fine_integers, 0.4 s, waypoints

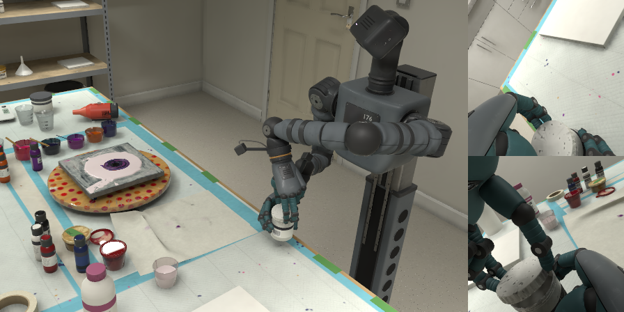R 384 0 67, 41 78 -47, 88 -47 0, 52, tips 15 14 124, 23 80 125, 6 81 125, -10 42 56, -22 42 51. L 389 3 125, -19 -9 -98, -32 -93 15, 59, tips 16 -11 124, 23 -84 125, 6 -84 125, -10 -43 56, -22 -42 51. Camera 1196 814 873, -54 -70 -46, -80 60 4
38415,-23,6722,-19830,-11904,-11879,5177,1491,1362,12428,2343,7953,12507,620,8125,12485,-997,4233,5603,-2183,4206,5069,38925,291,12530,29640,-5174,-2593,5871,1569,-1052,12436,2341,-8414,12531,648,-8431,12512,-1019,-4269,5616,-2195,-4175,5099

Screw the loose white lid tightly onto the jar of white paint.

38405,-100,6774,-19827,-11911,-11882,3717,1909,5728,11008,2155,5598,12007,553,5756,11786,-1009,4252,5593,-2111,4129,5146,38525,90,12130,29759,-5199,-2408,4398,1672,-3728,12040,2184,-6946,12413,643,-7087,12327,-1032,-4294,5610,-2106,-4041,5202
